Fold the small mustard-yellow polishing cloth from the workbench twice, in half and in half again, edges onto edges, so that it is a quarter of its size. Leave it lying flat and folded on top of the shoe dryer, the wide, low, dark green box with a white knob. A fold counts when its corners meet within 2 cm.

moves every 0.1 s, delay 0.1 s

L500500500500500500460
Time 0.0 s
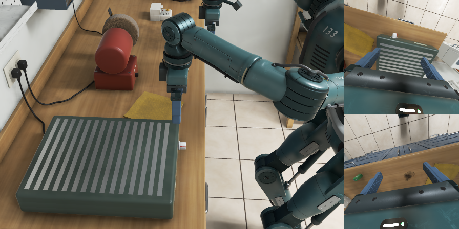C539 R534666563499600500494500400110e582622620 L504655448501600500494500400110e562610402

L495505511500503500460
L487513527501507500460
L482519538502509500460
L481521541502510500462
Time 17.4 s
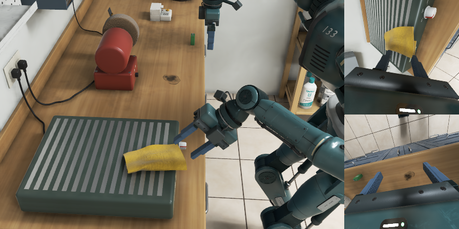C539 R534666563499600500494500400110e582622620 L508676431428569498569572492054e594636373

L505503498506493506500
hold
L500500500
hold
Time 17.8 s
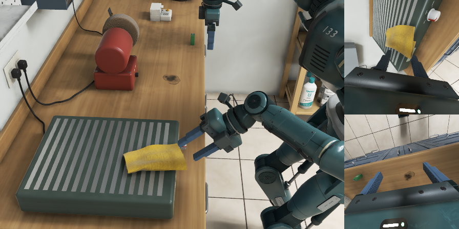C539 R534666563499600500494500400110e582622620 L510677430423564497564577503054e597637372

L499500500499500499488
L496498501497505496500
L493496503494510492500
L492495504493513490500
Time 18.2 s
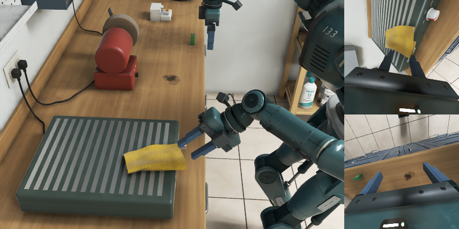C539 R534666563499600500494500400110e582622620 L509676430426567498567574498042e597637372

L492495504493513490500
L493495503493513490500
L493495503493513490500e485493506
L492495503493513490500
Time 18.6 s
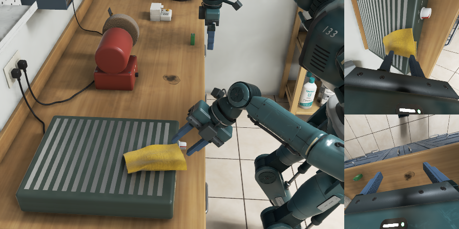C539 R534666563499600500494500400110e582622620 L505674432439579505576560474042e590635375

L492495504493513490500
L492497504493513490500
L492498504493513490500
L491499504493513490500
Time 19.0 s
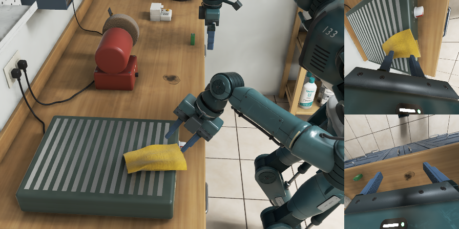C539 R534666563499600500494500400110e582622620 L502673434451587507577547456042e584634378

L491500504493514490500
L491502504493514490500
L491503504493513490500
L490503505492513490500
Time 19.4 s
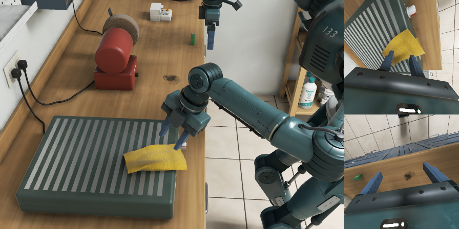C539 R534666563499600500494500400110e582622620 L499673435466594506571530437042e575632383

L490502505492513490500
L491502504493513490500
L491503504493513490500
L490503504493513490500
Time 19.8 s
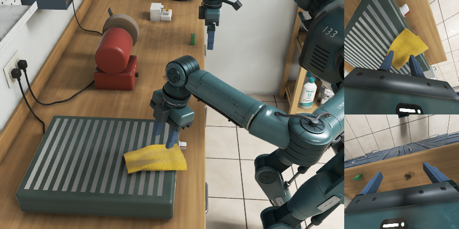C539 R534666563499600500494500400110e582622620 L494674437482598501560512421042e566631392

L490502504493513490500
L490502504493512491500
L490503504493513491500
L490503504492513490500
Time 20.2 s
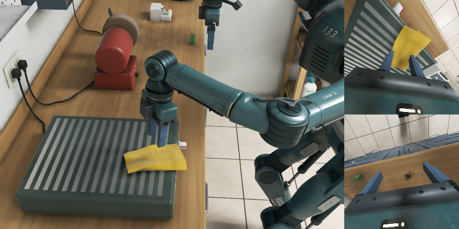C539 R534666563499600500494500400110e582622620 L490675439496600493545496411042e557629403

L491502504493512491500
L495501503496508495500
hold
hold
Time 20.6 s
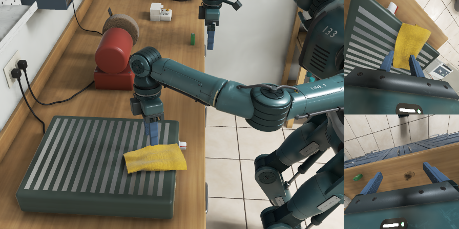C539 R534666563499600500494500400110e582622620 L487676440505599485530485406042e551628414

L499511502
L498522505
L498527505
L498525504
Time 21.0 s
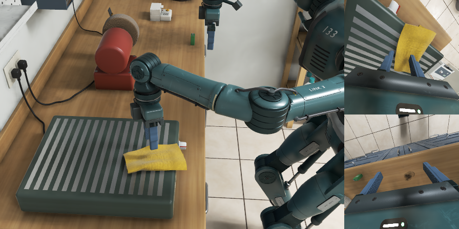C539 R534666563499600500494500400110e582622620 L487682442505599485530485406042e551630414

L499520503
L500514502
hold
hold
